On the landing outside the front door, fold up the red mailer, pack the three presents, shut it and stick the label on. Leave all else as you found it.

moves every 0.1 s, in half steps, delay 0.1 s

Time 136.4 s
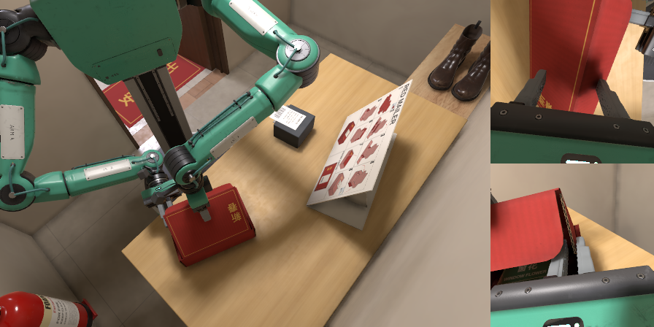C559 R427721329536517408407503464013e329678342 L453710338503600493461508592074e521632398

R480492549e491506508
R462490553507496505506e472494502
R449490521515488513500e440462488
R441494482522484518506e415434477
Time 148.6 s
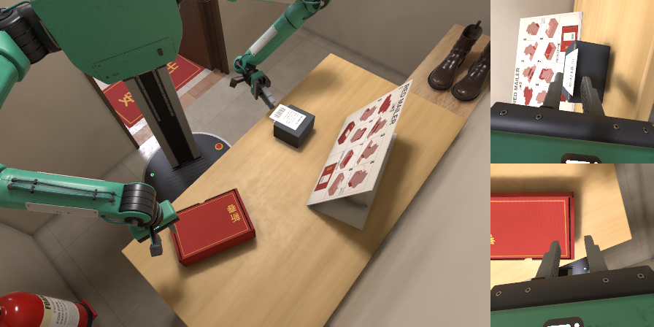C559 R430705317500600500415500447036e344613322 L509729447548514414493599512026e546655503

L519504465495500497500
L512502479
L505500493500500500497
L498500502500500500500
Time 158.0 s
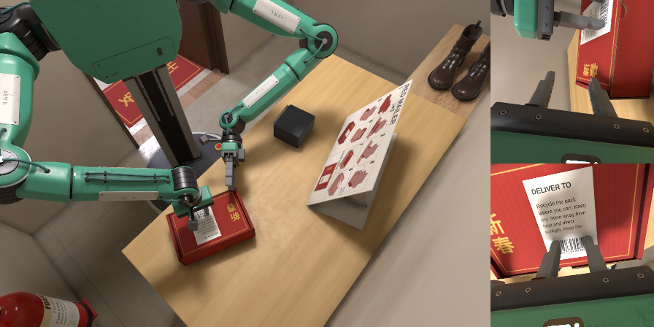C559 R447729340500600499408500462035e368627325 L471717357495526403501597526050e544664455

hold
hold
L500502498
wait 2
L500500500
hold
R496496501 L502494502504500499504
R492458502 L506482507510500500500
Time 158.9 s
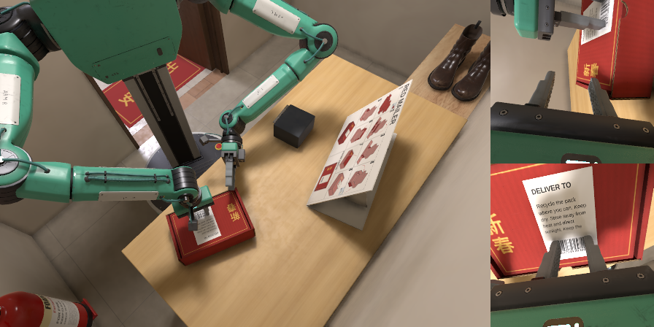C559 R447729340500600500408500462036e368627325 L471717357495527404501596527054e544664455

R476428501500500500509 L506470511514500499504
R447422501e444442485 L507466513516500499500
R427436501500500500510e428444488 L506468511516500499504e508474500
R418444501e420450490 L506468509516500499500e520456498
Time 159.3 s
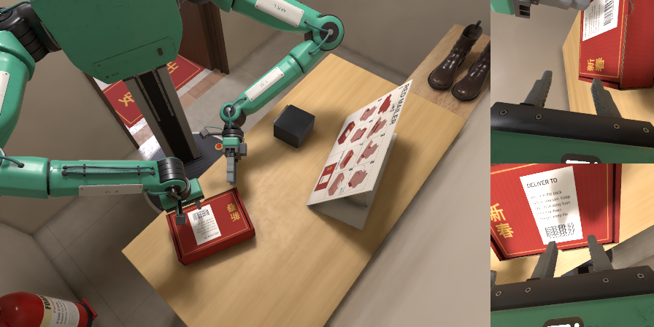C559 R438714340500600499408500462053e357616322 L473710359496537407502593537062e548656456

R416448501502502502508e415458495 L508468511518500500504e519448492
R414446499 L510466510516500499500
R415448501500500502509 L507470513516500499504
R416448501 L508468511516500499500
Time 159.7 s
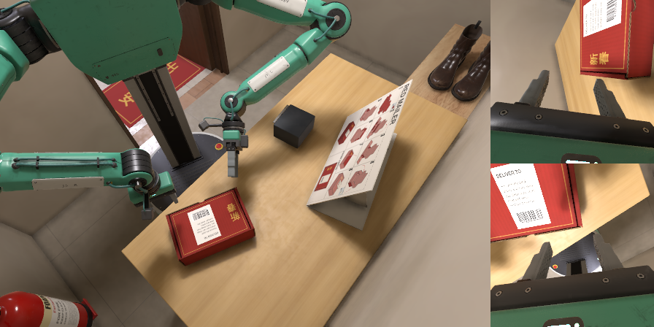C559 R420703340500600500407500462070e338607322 L475703361496548412502588548070e551647456

R435460501500500500500 L506474509514500499500
R465482501
R490496500
hold
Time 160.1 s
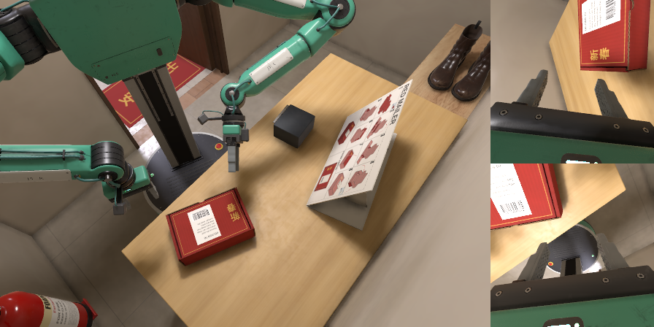C559 R412697340500600500407500462070e328604324 L476699362496553415503585553070e552642455

hold
hold
R498502502
hold
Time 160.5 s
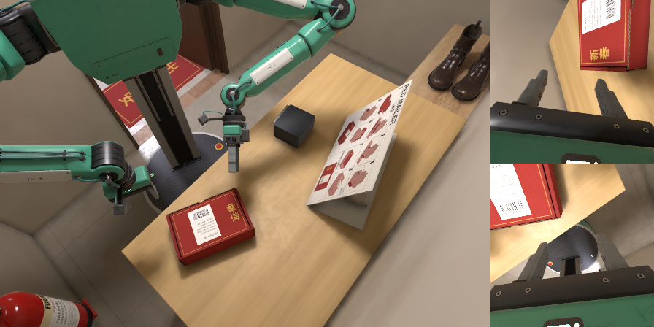C559 R412697340500600500407500462070e328604324 L476700362496553415503585553070e552642455

hold
hold
hold
hold
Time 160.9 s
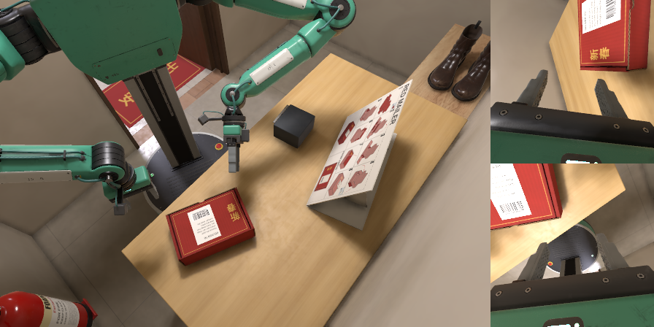C559 R412697340500600500407500462070e328604324 L476700362496553415503585553070e552642455

hold
hold
hold
hold
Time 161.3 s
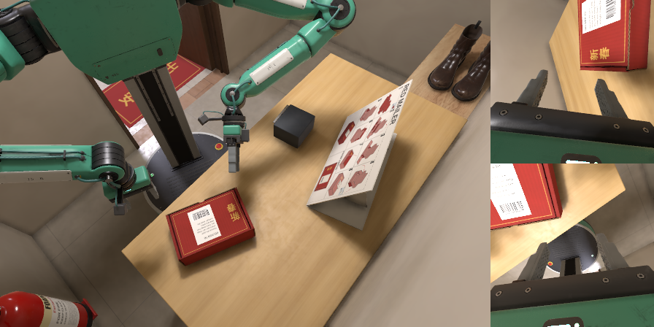C559 R412697340500600500407500462070e328604324 L476700362496553415502585553070e552642455

done
